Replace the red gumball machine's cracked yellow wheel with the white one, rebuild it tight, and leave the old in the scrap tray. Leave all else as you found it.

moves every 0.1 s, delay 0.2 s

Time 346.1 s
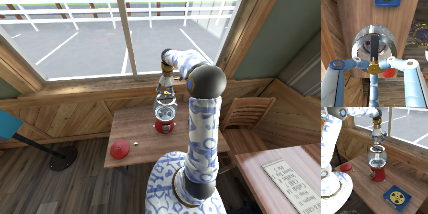C549 R507622387499600500465500406023t500479632i517509631m483509632e526545310 E493549

R500505499
R500505499
R500504500
R500504500
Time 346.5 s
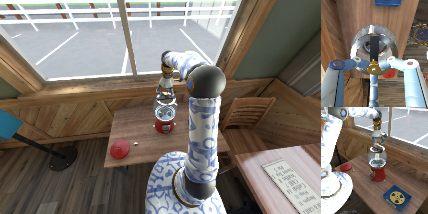C549 R507625387500600500465500406023t500479632i517509631m483508632e526545310 E493549

R500505500
R500505500
R500505500
R500504499
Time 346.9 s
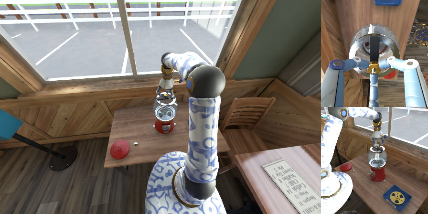C549 R507627387499600500465500406023t500479632i517509631m483509632e526545311 E493549

R500504499
R500505500
R500505500
R500499500i489493493m512492492
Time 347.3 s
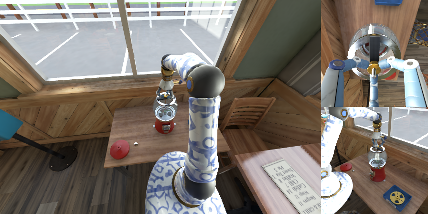C549 R507629387499600500465500406023t500479632i517508631m483508632e526545311 E493549

hold
hold
hold
hold
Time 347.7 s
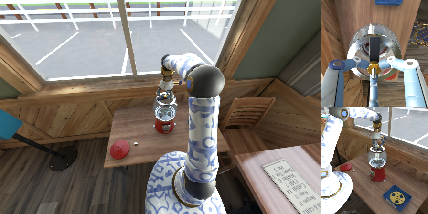C549 R507629387500600500465500406023t500479632i517508631m483508632e526546311 E493549

hold
R500500499500505499500t500510494i487492491m514491490
R500500499500512499500t500511493i486491490m515491489
R500500499500521500500
R500500499500530500500
R500500499499540500500
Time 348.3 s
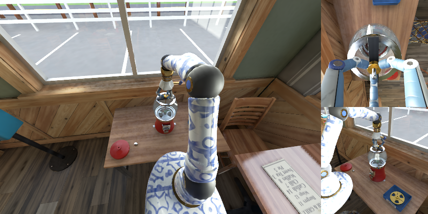C549 R507630387500600500460501408023t500479632i517508631m483508632e526545311 E493549

R501500499499548500500
R501500499500552500500
R501500499500553500500
R501500499499553500500
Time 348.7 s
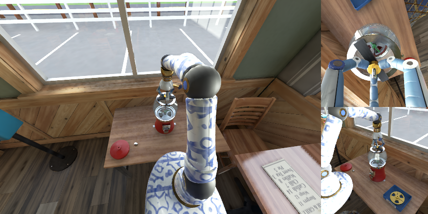C549 R507630387500600500415500447023t500479631i517508631m483508632e523545310 E493549

R501500499499552500500
R501500498500551500500
R501500498500552500500
R501500498499553500500
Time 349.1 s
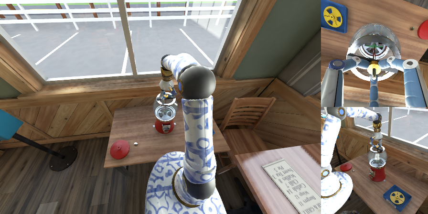C549 R507630387500600500403500523023t500479631i517508631m483508632e520545310 E493549

R500500498499553500500
R500500498500552500500
R500500498500552500500
R500500498500552500500
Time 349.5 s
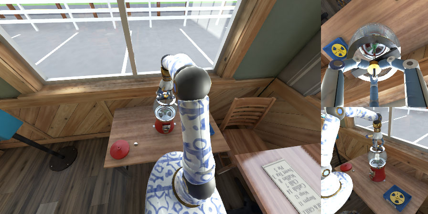C549 R507630387500600500447500585023t500479631i517508631m483508632e517546309 E493549

R500501498500553500500e488502498
R500501498500552500500
R500501499499552500500
R500501499499553501500
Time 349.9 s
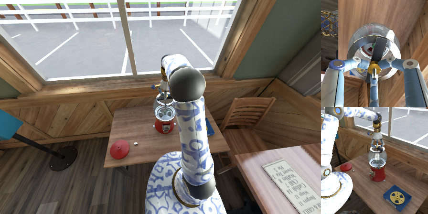C549 R507629387501600501523499597023t500479631i518508631m483509632e513546308 E493549

R499501499500552500500
R499501499500552500500
R500501500500552500500i486490489m514489489
R500501500500552500500
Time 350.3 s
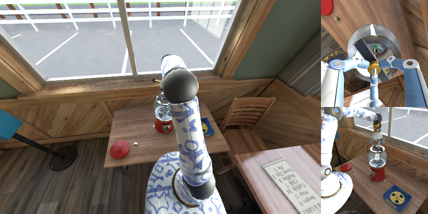C549 R507629387500600500585500553023t500479631i518508631m483508632e509547308 E493549

R500501500500552500500
R500501500500552500500
R500501501500552500500e484505499
R500501501500552499500
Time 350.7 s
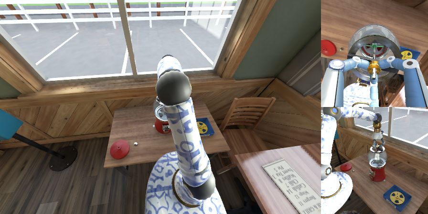C549 R507629387500600500597500477023t500479632i518508631m483508632e505548308 E493549

R500501501500548499500
R501501501500529500500
R501501501500510500500
hold
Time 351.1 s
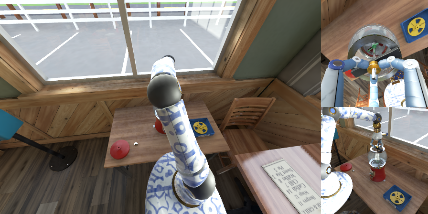C549 R507630387500600500561500421023t500479631i518508631m483508632e499551308 E493549

hold
R501499501t500509495i489493493m511492493
R501497501500497499500t500503499i496497498m504497498
R501497501500493500500t500499500i501500500m499500500
R501497501501488500500t500498500i501501500m499501500
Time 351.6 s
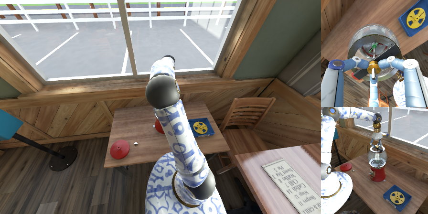C549 R507630387500600500546500411023t500479632i518508631m483508632e498551308 E493549

R501498501501477500500t500498499i502501499m499502499
R500499500500465500500t500497500i502501500m500502499
R500500500500455500500t500497500i504501500m498502499
R500500500500449500500i503501500
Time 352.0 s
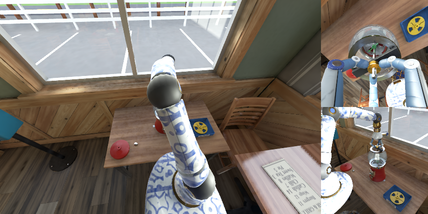C549 R507629387500600501563500422028t500477632i519509632m480508633e500550308 E493549

R500499500500447500500i502502500m497502500
R500499500500447500500i501502500m498502500
R500500500500447500500t500500501i501502501m499502501
R501500500500446500500i501502501
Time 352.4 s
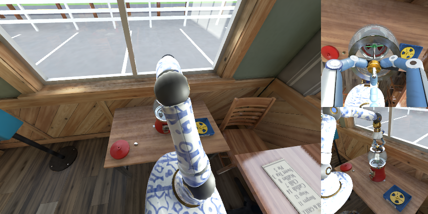C549 R507629387500600500599500485034t500474632i522510632m478510632e505548308 E493549

R500500500500446500500t500500501
R500499500500446500500m500501500
R500499500500446500500
R500500500500446500500
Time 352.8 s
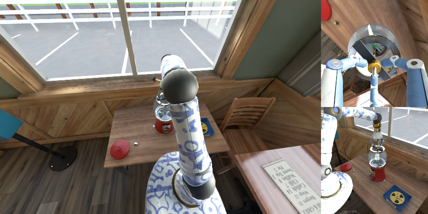C549 R507629387500600500579499561036t500474633i523513632m477512633e510547308 E493549

R500500500500447500500
R500499500500447500500
R500499500500446500500e505500502
R500500500500447500500
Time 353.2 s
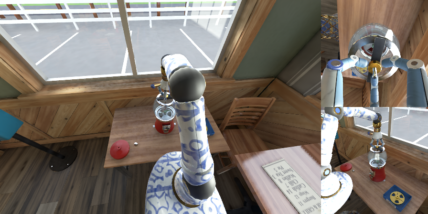C549 R507629387500600501509499600036t500474633i523513633m477513633e514546309 E493549

R500500500500447500500
R501499500500446500500
R500499500500447500500
R500500500500446500500
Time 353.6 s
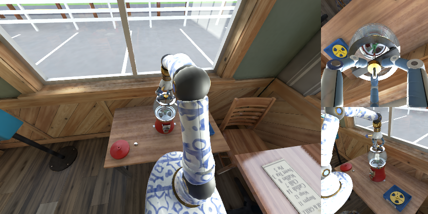C549 R507629387500600501434500575036t500474633i523513633m477513633e517545309 E493549

R500500500500446500500
R500500500500446500500
R500500500500446500500
R500500500500446500500
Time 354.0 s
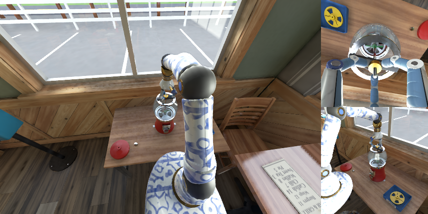C549 R507629388500600500401500513036t500474633i523513633m477513633e521545310 E493549

R500499500501446500500
R500499500501446500500
R500499500500446500500
R500500500500450500500
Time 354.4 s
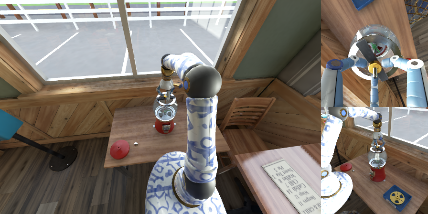C549 R507629388500600500429500429036t500474633i523513633m477513633e525546311 E493549

R500500500500469500500
hold
hold
hold
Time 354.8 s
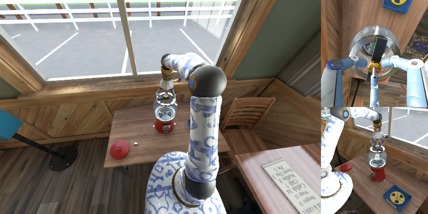C549 R507629388500600500489500401036t500474633i523513633m477513633e528546312 E493549

R500501500
R500502500
R500503500501500501500
R500503500
R500503499500500500500
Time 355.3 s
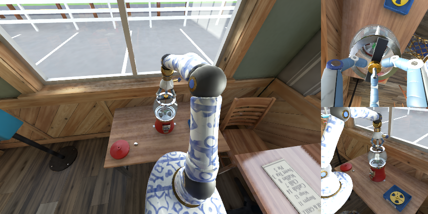C549 R507629388500600500490500401036t500474633i523513633m477513633e528546312 E493549

R500503500
R500503500
R500503500
R500499500
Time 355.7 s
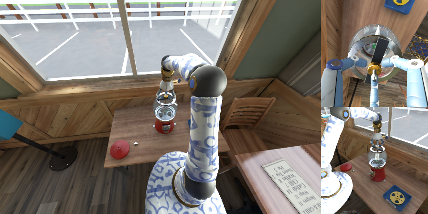C549 R507631388500600500490500401036t500474633i523513633m477513633e528546312 E493549

hold
hold
hold
hold
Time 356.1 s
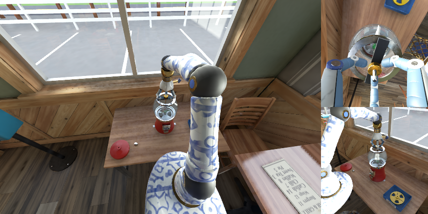C549 R507631388500600500490500401037t500474633i523513633m477513633e528546312 E493549

hold
R500498500t500504500i496498500m503498500
R500496500499501500500t500510500i492496500m508495500
R500497500499503500500t500501499i498499499m502499499
R501499500500505500500t500505497i493496496m507496496
R501500500500510500500t500507494i489494491m512493491
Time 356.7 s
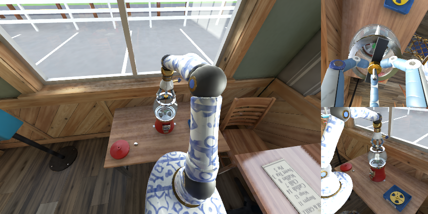C549 R507630388500600500489500401027t500480633i519511633m481511633e528546312 E493549

R500500500500519500500t500511494i485492490m515491489
R500499500500533500500t500507496i490495493m512493492
R500499500499545500500t500506497i490495494m510494493
R500499500499551500500m511493493
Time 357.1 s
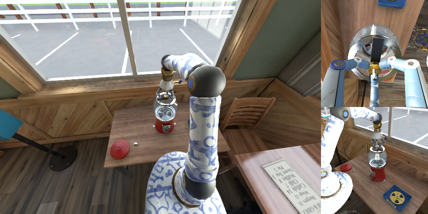C549 R507630388500600500466500406024t500481631i518510631m482511631e528546312 E493549

R500500500500552500500t500508496i488494492m512492491
R500500500500552500500t500509495i486493491m514491490
R500500500499552500500t500509494i485493489m514490489
R500500501499552500500
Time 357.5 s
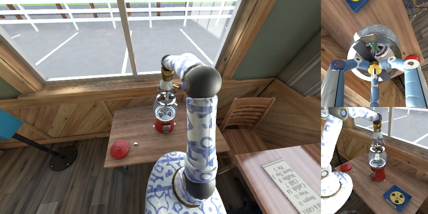C549 R507630388500600500411500455024t500481631i518510631m482511631e524546311 E493549

R500500501499552500500i485493490
R500500501500552500500
R500500501500552500500
R500500501500552500500
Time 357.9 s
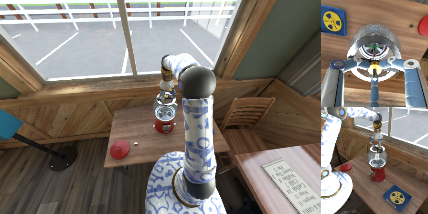C549 R507630388500600500402500522024t500481631i518509631m483511631e521546311 E493549

R501500501500552500500
R501500501500552500500
R501500501500552500500
R501500501500552500500
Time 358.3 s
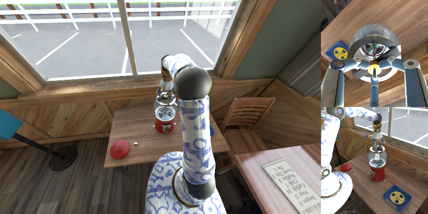C549 R507630388500600500455500589024t500480631i518509631m483510631e518546310 E493549

R501501501500552500500
R501501501500552500500e488503500
R501501501499552500500
R501501501500552500500
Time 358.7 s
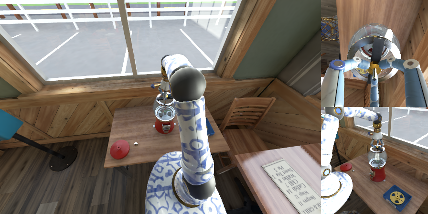C549 R507630388500600500531500595024t500480631i518509631m482510631e514546310 E493549

R501501501500553499500
R501501501500553499500
R501501501500552500500
R501501501500551500500
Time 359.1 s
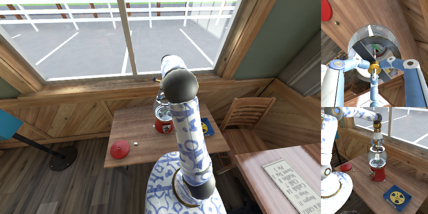C549 R507630388500600500590500544024t500480631i517509631m482509631e509547309 E493549

R501501501499552499500
R501501501499552499500
R501501501500551500500
R501501501500552500500
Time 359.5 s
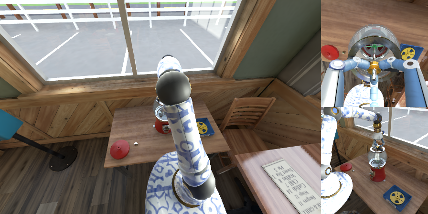C549 R507630388500600500595500468024t500480631i517509631m482509631e505548309 E493549

R501501501499549499500m515493490e485507501
R501501501499531499500
R501501501500511500500
hold
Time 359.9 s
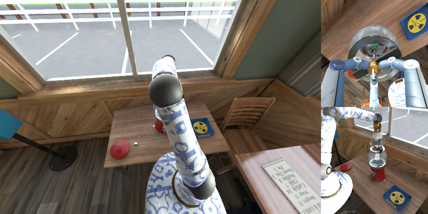C549 R507630388500600500550500413024t500480630i517509631m482510631e500550309 E493549

hold
R501499501500498500500t500505498i492496496m508496496
R501498501500497500500t500499500i499500500m501500500
R501498501500494500500i501500500m499500500
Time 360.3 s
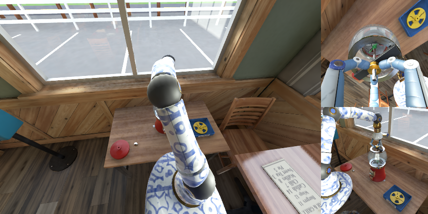C549 R507630388500600500546500411024t500480631i517510631m482510631e499551308 E493549

R501498501500488500500t500498500i502501500m499500500
R501499500500476500500t500498499i502501499m499501499
R501500500500465500500t500497500i503501500m499501499
R500500500500455500500t500497500m499502499
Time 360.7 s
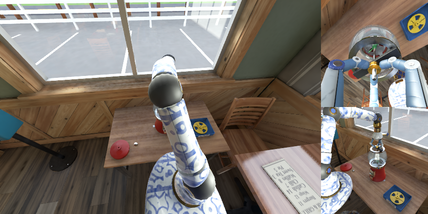C549 R507629388500600500554500416027t500479631i518511631m479511632e500550308 E493549

R500500500500449500500t500497501i503501501m499501500
R500500500500447500500i502501501m499501501
R500500500500447500500t500498501i502501501m499501501
R500500500500446500500t500499501
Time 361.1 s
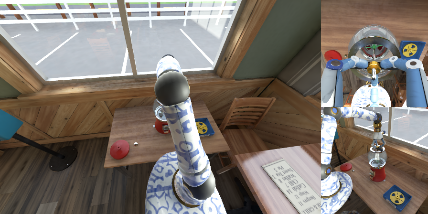C549 R507629388500600500597500475033t500475631i521512632m478512632e504549308 E493549

R501499499500446501500t500499501
R500500499500447501500i501501500
R500500500500447500500
R500500500500446500500
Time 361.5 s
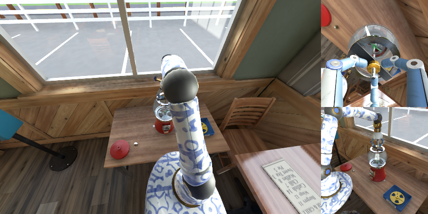C549 R507629388500600500585500553036t500474632i522513632m477513632e509547309 E493549

R500500500500446500500
R500500500500447501500
R500500500500447501500
R500499500500446500500e505499501
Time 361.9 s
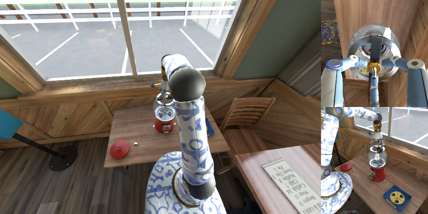C549 R507629388500600500519500598036t500473632i523513632m477513632e514546309 E493549

R500499500500446500500
R500500500500447500500
R501500500501446501500
R500500500501446501500
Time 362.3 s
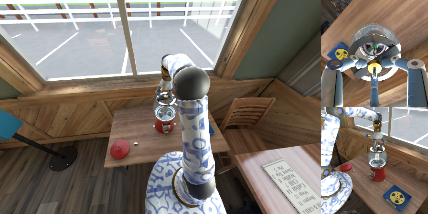C549 R507630388500600499442501581036t500473632i523513632m477513632e517546310 E493549

R499500500500446500500
R500500500500447500500
R500500500500447500500
R500499499501446500500
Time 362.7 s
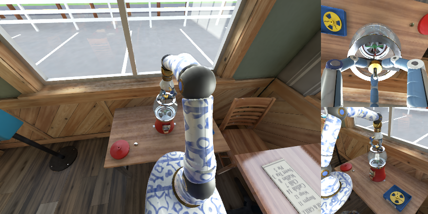C549 R507630388500600500401500513036t500473632i523513632m477513632e521546311 E493549

R500500500501447500500
R501500500500446500500
R500500500500446500500
R500500500500446501500
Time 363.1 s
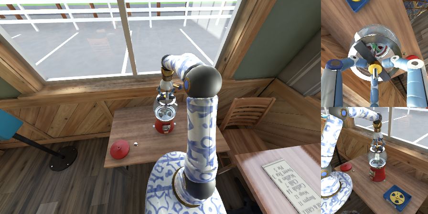C549 R507630388500600500422500437036t500473632i523513632m477513632e525546311 E493549

R500500500500450501500
R500500500500469500500
hold
hold
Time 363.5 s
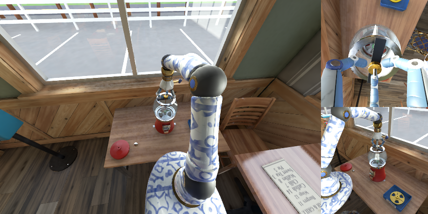C549 R507630388500600499486499401036t500473632i523513632m477513632e529546313 E493549

hold
R500499500501501501500t500503500i498499500m502499500
Rt500509500i493496500m507496500
R501499500501502500500t500511500i490494500m510494500
R501500500500505500500t500501499i498499499m502499499
